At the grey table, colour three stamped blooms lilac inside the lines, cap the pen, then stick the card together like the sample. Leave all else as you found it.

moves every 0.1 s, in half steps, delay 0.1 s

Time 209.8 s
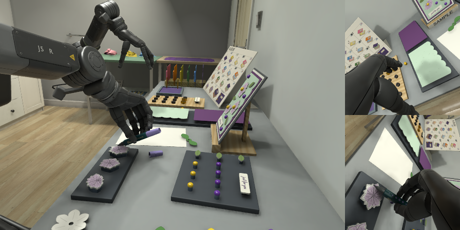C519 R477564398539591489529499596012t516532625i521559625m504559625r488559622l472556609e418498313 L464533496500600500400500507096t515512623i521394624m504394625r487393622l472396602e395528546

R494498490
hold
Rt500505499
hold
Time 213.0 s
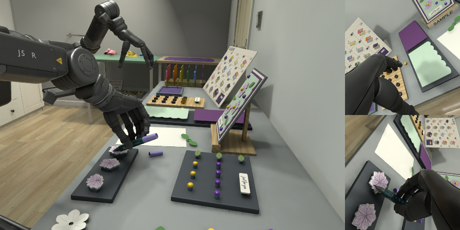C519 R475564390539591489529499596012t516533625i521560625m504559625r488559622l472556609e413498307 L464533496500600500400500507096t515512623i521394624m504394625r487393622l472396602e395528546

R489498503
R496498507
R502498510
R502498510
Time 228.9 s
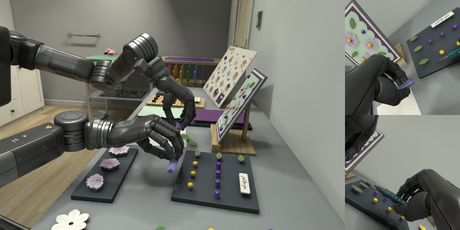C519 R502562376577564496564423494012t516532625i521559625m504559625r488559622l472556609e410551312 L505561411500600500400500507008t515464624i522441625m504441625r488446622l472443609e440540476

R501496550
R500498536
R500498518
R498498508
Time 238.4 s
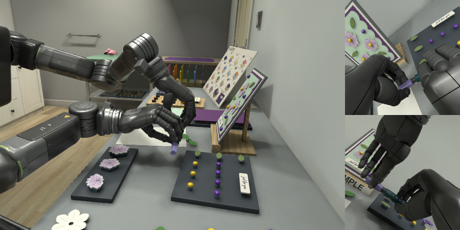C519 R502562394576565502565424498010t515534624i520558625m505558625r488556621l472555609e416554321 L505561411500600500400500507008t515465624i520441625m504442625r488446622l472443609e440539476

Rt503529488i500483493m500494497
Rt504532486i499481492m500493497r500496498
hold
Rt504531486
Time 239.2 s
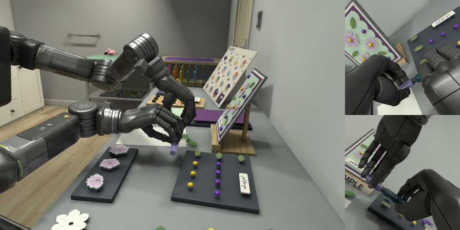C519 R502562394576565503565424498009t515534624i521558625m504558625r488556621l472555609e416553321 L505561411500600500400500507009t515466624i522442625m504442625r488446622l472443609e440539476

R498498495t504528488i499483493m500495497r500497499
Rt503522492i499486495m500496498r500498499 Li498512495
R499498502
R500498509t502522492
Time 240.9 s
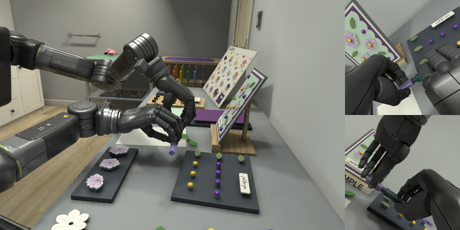C519 R502562393576565503565424498009t516534624i520559625m504558625r488556621l472555609e416553320 L505561411500600500400500507009t516465624i521442625m504442624r488446622l472443609e440539476

R498498499t502521492i500485494m501496498
R499498506
R499498511
R499498511
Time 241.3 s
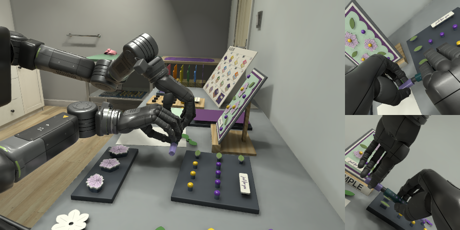C519 R502562394576565503565424498009t516534624i520559625m504558625r488556621l472555609e416553321 L505561411500600500400500507009t516465624i521442625m504443624r488446622l472443609e440539476

R497496510
R495496509t503525490i501484493m500495498 Lt501480493m500505498
Rt503528488i500482492m500494497
Rt504531486i500481491m500493497
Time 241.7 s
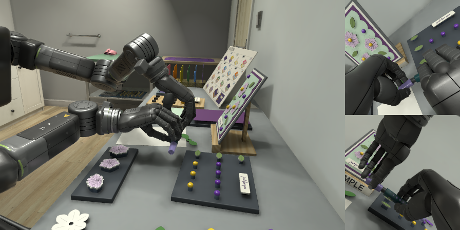C519 R502562395576565502565424498009t516534624i521559625m504558625r488556621l472555609e416554321 L505561412500600501400500507009t514465624i521442625m504442625r488446622l472443609e440539476

Lt503481493
hold
R499498502
R497498496
R497498494498496499500
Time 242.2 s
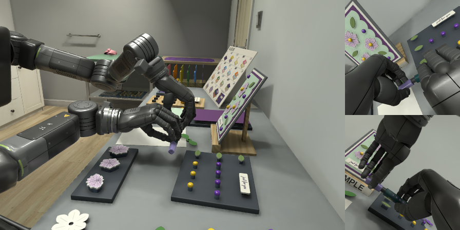C519 R502562394576565502565424498009t516534624i521559625m504558625r488556621l472555609e416554321 L505561412500600501400500507009t515465624i521442625m504442625r488446622l472443609e440539476

R497496496498494499500
R499496497496490500500t502523491i499484494m500495498r500499500
R501496498496490500500t502521492i499485494m500496498
R500496500497492501500
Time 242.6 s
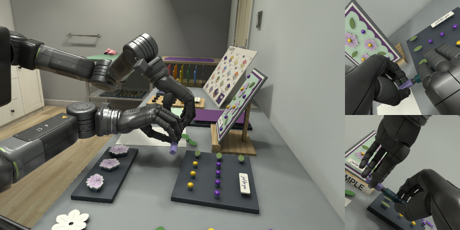C519 R502562393576565505565424503009t516534624i521559625m504558625r488557621l472555609e415552318 L505561411500600500400500507009t515465624i521442625m504442625r488446622l472443609e440539476

hold
hold
R500496500498498499500
Re503490495
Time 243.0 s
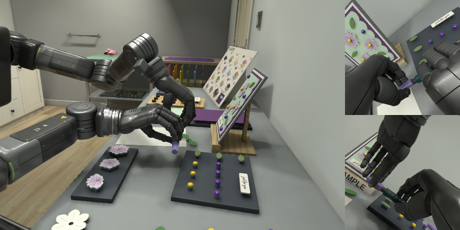C519 R502561394576565506565424505009t516534624i521559625m504558625r488557621l472555609e415552318 L505561411500600500400500507009t515465624i521442625m504442625r488446622l472443609e440539476

R500496500496496500500
R499496502
R500496504
R501496507
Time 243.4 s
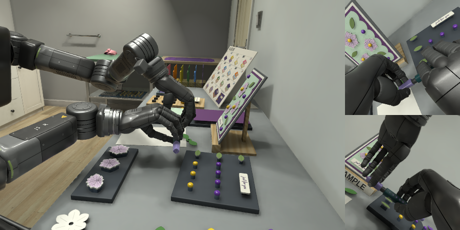C519 R502561393575565506565424508009t516534624i521559625m504558625r488557621l472555609e415550317 L505561411500600500400500507009t515465624i521442625m504442625r488446622l472443609e440539476

R500496509
R500496509
R499498506
hold
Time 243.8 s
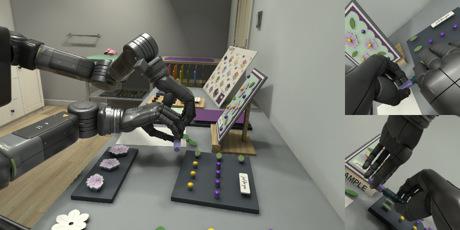C519 R503561395575565507565424508009t516534624i521559625m504558625r488557621l472555609e416550318 L505561411500600500400500507009t515465624i521442625m504442625r488446622l472443609e440539476

hold
hold
R498498504t501521492r500498499
R498498508
R499498511 L497498501500498500500t501481493m501506497
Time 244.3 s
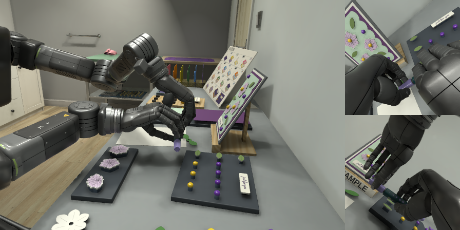C519 R503561396575565506565424508009t516534624i521559625m504558625r488557621l472555609e416550319 L505561411500600500400500507009t515465624i521442625m504442625r488446622l472443609e440539476

R499498511504502500500 L497498501500496500500
R498498512506504501500t501523491m501495498 L498496499500494500500
R497496514507506499500t502526489i499483493m501494497 L496496498500494500500
R499496515507504499500t503529487i499482492m501493497r500497499 L497496496498496499500
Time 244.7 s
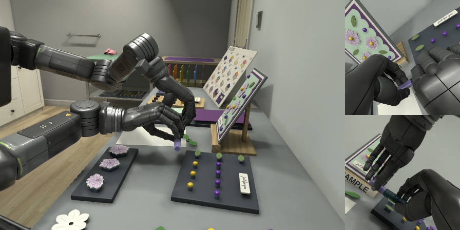C519 R503561397575565506565424503009t515534624i521559625m504558625r488558621l472555609e417552321 L505561412500600501400500503009t513465624i521442625m504441625r488446622l472443609e440539475

R498498517506504501500t504530487i498481492 L496498495498496499500t504481493m500507497
R498498517504504500500t504531486 L497498494498496499500
R496496516504502500500t505531486r501495498 L495496493500498500500
R497496514
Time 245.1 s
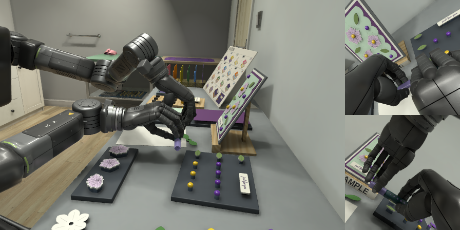C519 R503561398575565506565424499009t512534624i517558625m505558625r487558621l472555609e418553323 L505561412500600501400500500009t513465624i521442625m504441625r488446622l472443609e440539475

hold
Lt506480493m500508496
Rt509531486r500496498
hold
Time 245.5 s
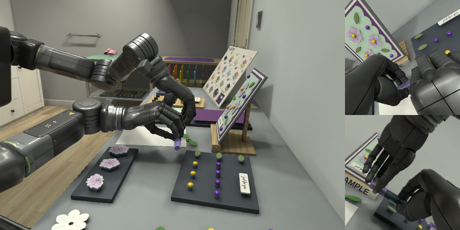C519 R503561399575565506566425498009t512534624i517558625m505558625r488558621l472555609e418553324 L505561412500600501400500499009t513465624i521442625m503441625r488446622l472443609e440539475

R496496512503500499500 L494498490498500499500
R498496517507502499500 L494498490498496499500
R498496521509504500500 L494498490498496499500
R497496523509504500500 L494496490498496499500
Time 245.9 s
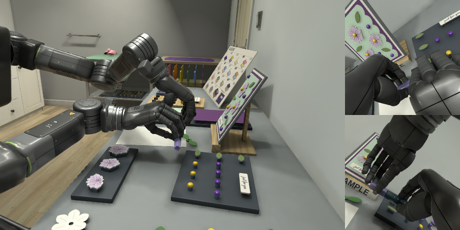C519 R503561399575565506566425494009t511534624i517558625m505558625r487559621l472555609e418555325 L505561413500600501400500496009t513465624i520442625m503441625r488446622l472443609e440539475

R496494525507504499500t511531486m500492497 L495496488497496501500
R498494526507504499500 L493496487497496501500t508480493
R496496525507502499500
R495496522t513532486i503483493
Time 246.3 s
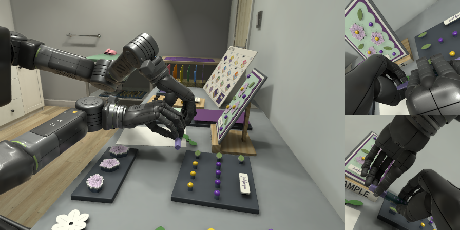C519 R504561401576565505565425489009t510534624i517557624m504558625r487559621l472555609e419556329 L505561413500600501400500492009t511465624i520442625m503440625r488446622l472443609e440539474

R496494521500496500500t508533485i503484494m500492496r501496499e507494508 Lt506477491i500511496m501507498
R497494519496492498500e507488504 L493498483498506499500
R495494518496490500500 L493498483498510499500
R497498510494492499500
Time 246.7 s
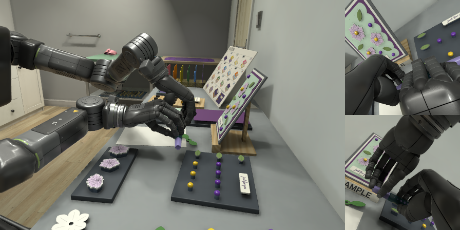C519 R503561402575566506566425493009t509535623i521558625m504559625r487560622l472555609e419555328 L505561412500600501400500496008t510463623i521441625m503439626r488446622l472443609e440539474

R497496501492492498500 L495496493498508499500t508480492m501509496
R497498489489490499500 L495496493498512499500
R495496479489488499500t510531486i499482492r500495498 L497496494499514502500
R494498477488486498500 L497498496499514502500
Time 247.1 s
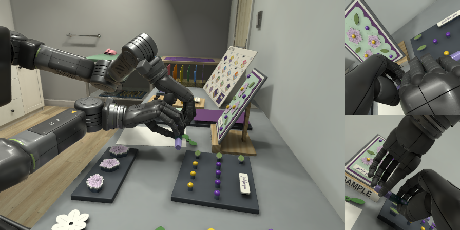C519 R503561400576565507565424502009t513535624i521559626m504559625r487559621l472555609e418553324 L505561411500600500400500503009t513464624i521440625m504440625r488446622l472443609e440539475

R495498479489490499500t507524490i499485493m501493497r500496499 L498496499500510500500
Rt503522492i499485494m501494498r500498499 L498498504
Rt501525490i499483493m501493497 Lt501479492i499514495m501507497
Rt500528488i500481492r501498499
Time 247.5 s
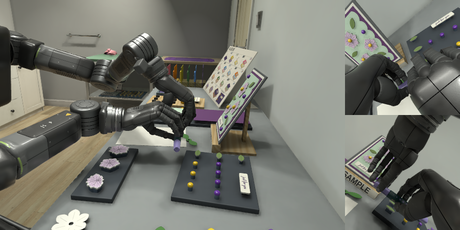C519 R503561398575565507565424508009t516535624i520560625m505558625r487557621l472555609e417551320 L505561411500600500400500507008t515464624i522440625m504441625r488446622l472443609e440540475

Rt500531485i500480491m500492496
hold
Rt499530486 Lt499479492
Rt498530486i497479491
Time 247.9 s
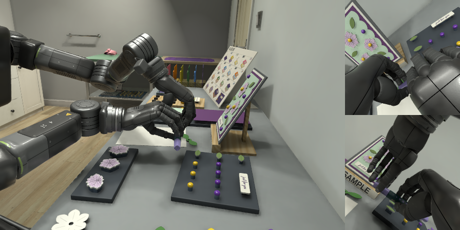C519 R503561398575565507565424507009t516535624i522560625m504559625r488558621l472555609e417551320 L505561411500600500400500507009t515464624i522440625m504441625r488446622l472443609e440540475

hold
Lt499480492i498513495
hold
Rt498529486 Lt498481492
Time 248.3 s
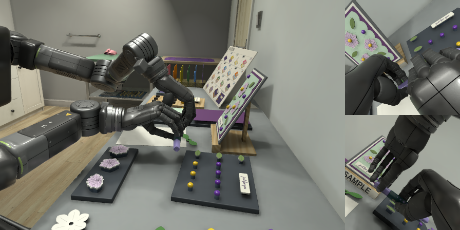C519 R503561398575565507565424508008t515535624i516559625m504559625r488557621l472555609e417551320 L505561411500600500400500507008t514463624i521440625m504440625r488446622l472443609e440539475

hold
R500496500t497529486 Lt499490497i500507498m500503499
R501496503 Lt501500500i501500500m500501500
R500498504t496529486m501491496 Lt500501500i500499500m500499500r500499500l500499500
